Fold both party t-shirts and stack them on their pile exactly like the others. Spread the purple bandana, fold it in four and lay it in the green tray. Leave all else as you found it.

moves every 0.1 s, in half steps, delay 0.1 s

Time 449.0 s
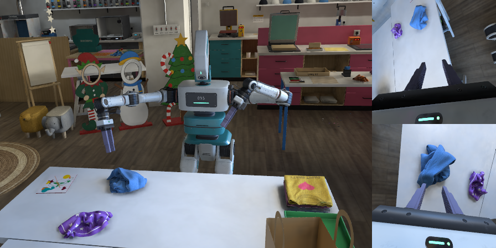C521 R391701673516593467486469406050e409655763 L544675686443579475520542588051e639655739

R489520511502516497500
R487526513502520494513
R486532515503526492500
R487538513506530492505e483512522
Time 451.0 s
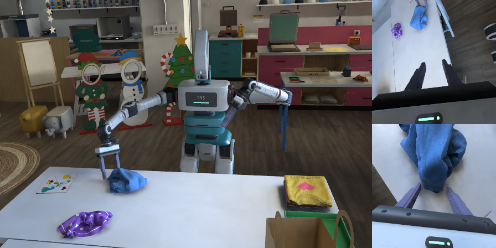C521 R387742676511594469429486431079e404673767 L544675686443579475520542588051e639655739

hold
hold
R498500499500500500479
hold
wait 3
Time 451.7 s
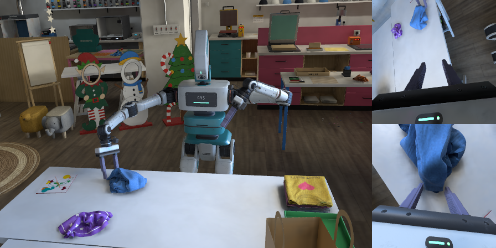C521 R386742676511594469429486431058e404673767 L544675686443579475520542588051e639655739

hold
R501500498500500500490
R501500498500500500490
R500500500500500500490
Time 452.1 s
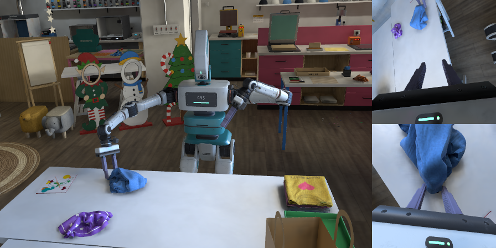C521 R387742675511594469429486431048e404673767 L544675686443579475520542588051e639655739

R500500500500500500490
R500502500500500500497
hold
R500500500
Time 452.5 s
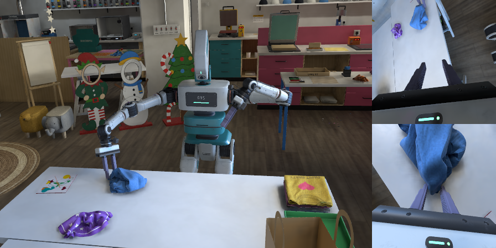C521 R387742675511594469429486431038e404673767 L544675686443579475520542588051e639655739

hold
hold
hold
R500500500500500500490
R500502500500500500490
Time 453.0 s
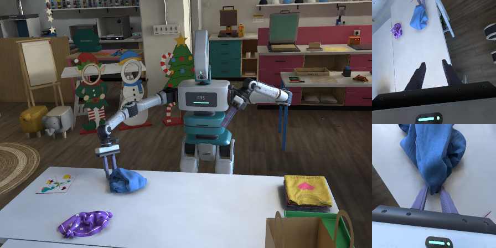C521 R387742675511594469429486431035e404673767 L544675686443579475520542588051e639655739

R500502500500500500490
R500502500500500500490
R500502500500500500490
hold
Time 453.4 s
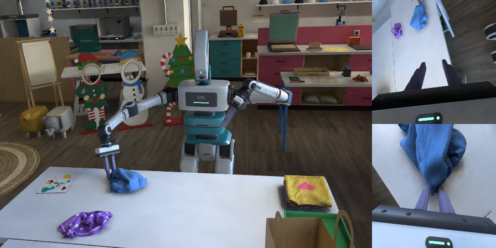C521 R387742675511594469429486431025e404673767 L544675686443579475520542588051e639655739

R500502500500500500493
R500500500500500500493
R500500500500500500493
hold
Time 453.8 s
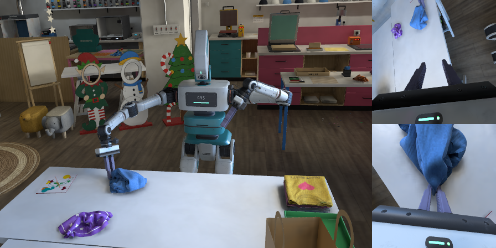C521 R387743675511594469429486431008e405673767 L544675686443579475520542588051e639655739

R500500500500500500495
hold
hold
hold
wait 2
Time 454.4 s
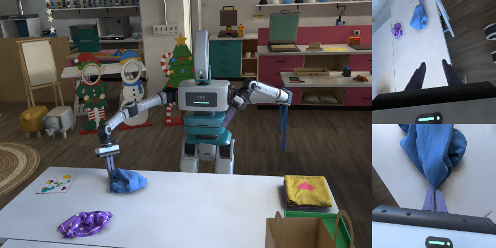C521 R387743675511594469429486431004e404673767 L544675686443579475520542588051e639655739

hold
R500502500
hold
R500504500
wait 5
R500498500
R502488501e495488506
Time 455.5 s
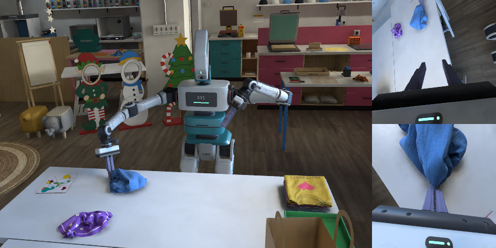C521 R386743675511594469429486431004e405674767 L544675686443579475520542588051e639655739

R502474501499498502500e490478510
R503458500496496502500e486476515
R504444501494496501500e484478518
R508436503494496501500
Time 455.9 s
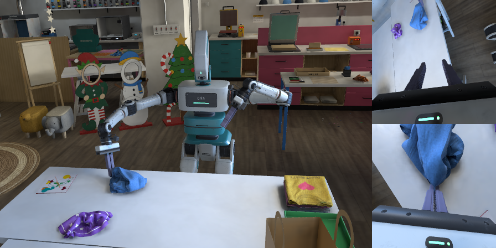C521 R387738675510594468430484430004e402670769 L544675686443579475520542588051e639655739

R510430503494496501500
R510428503495494503500
R513426503495494503500
R513428503493494502500
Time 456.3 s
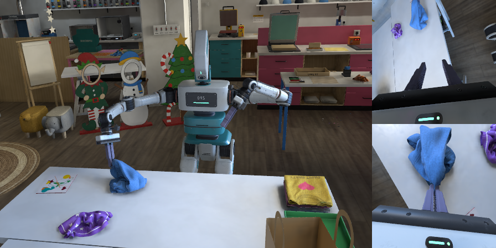C521 R389723676510593464433479428004e399665773 L544675686443579475520542588051e639655739

R515428504493494502500
R516428505493492502500
R519428505490490503500e491472521
R520430503489490501500
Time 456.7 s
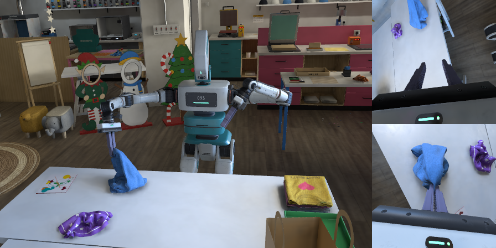C521 R392706677510591460437474426004e397660777 L544675686443579475520542588051e639655739

R520430503489492501500
R523430506490492503500
R525430507489490504500
R525432507489490504500
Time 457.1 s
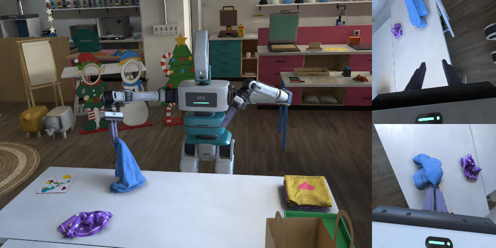C521 R397691678511588453443467425004e396655781 L544675686443579475520542588051e639655739

R528432507490492503500
R529432508490492503500
R531434509490490503500e500478510
R533434510490490503500e501480508
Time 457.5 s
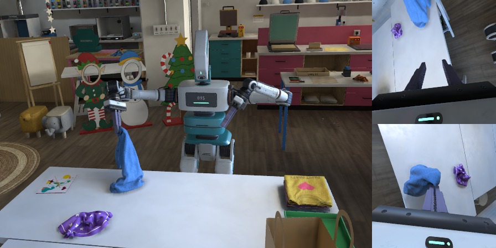C521 R403675679511584447449459424004e395651783 L544675686443579475520542588051e639655739

R535436510489490501500e500482510
R537436511488490503500
R537436511489490504500
R540438514489490504500
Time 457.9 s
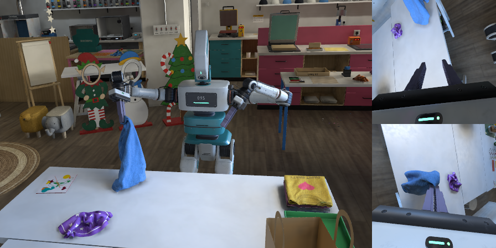C521 R411661682514579441456451425004e395647786 L544675686443579475520542588051e639655739

R545442515488490503500
R545444517488490503500
R548448520486490505500
R551450522488490506500
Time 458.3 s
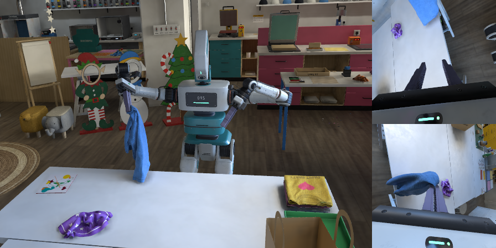C521 R420648685516574435463443426004e395644787 L544675686443579475520542588051e639655739

R550454524488490506500e501482511
R553456526488490506500
R555458528489492504500
R556460529491492505500
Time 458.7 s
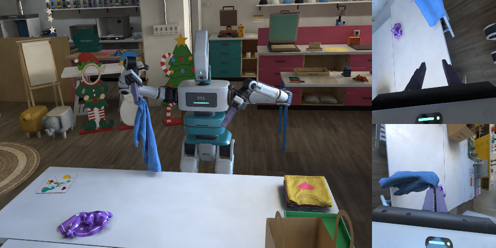C521 R432637690517568429472435430004e396640789 L544675686443579475520542588051e639655739

R555462530491490505500
R557466532489492504500
R558468533489492504500
R558470533491492505500
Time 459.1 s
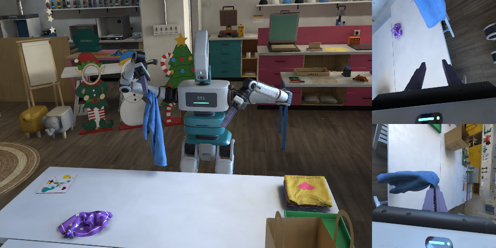C521 R444629697519563425478428434004e396637790 L544675686443579475520542588051e639655739

R560472534491492505500
R558476536491492505500e508480506
R558478536491492505500e508478506
R555480533492492504500
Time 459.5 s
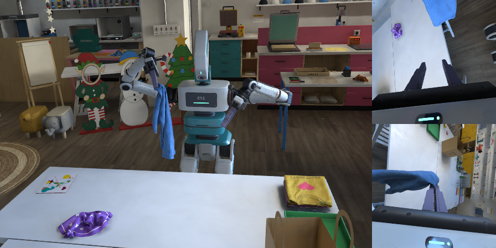C521 R457623704520559421485423438004e398633790 L544675686443579475520542588051e639655739

R549484528492494504500
R538488522493496502500
R528492517496496502500
R514496508
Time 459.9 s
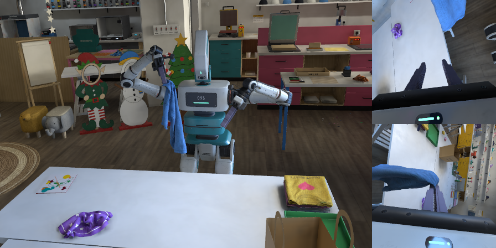C521 R468619710522554419490419443004e400630790 L544675686443579475520542588051e639655739

hold
hold
hold
hold
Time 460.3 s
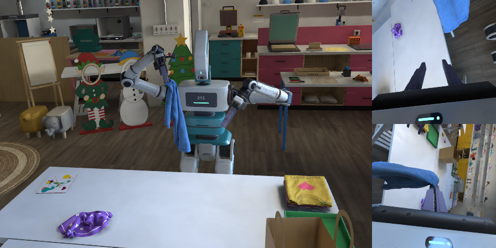C521 R470619712522554419491418443004e401629789 L544675686443579475520542588051e639655739

hold
hold
hold
hold
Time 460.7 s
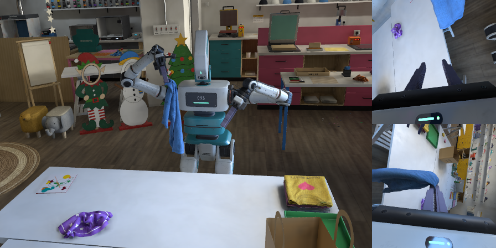C521 R470619711522554419491418443004e401629790 L544675686443579475520542588051e639655739

hold
hold
hold
hold
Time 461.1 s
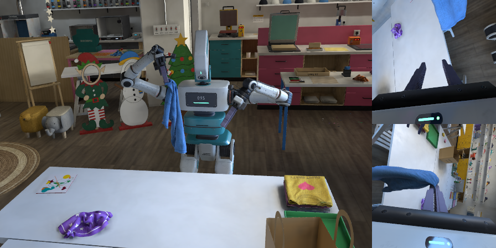C521 R470619711522554419491418443004e401629790 L544675686443579475520542588051e639655739

hold
hold
R500494500 L497508508503500505503
R502490501 L493516515507500511507
